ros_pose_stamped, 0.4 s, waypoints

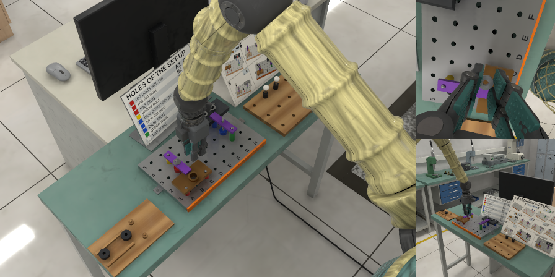R 677 -436 114, 0 0 -100, -91 42 0, 18. Camera 274 266 1212, 28 -54 -79, -91 -42 -3
pose: {position: {x: 0.6766, y: -0.4363, z: 0.1137}, orientation: {x: -0.537, y: 0.844, z: 0.001, w: 0.000}}
gripper: {position: 0.0177}

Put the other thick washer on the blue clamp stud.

pose: {position: {x: 0.6617, y: -0.5578, z: 0.1291}, orientation: {x: -0.569, y: 0.822, z: 0.001, w: -0.003}}
gripper: {position: 0.0000}
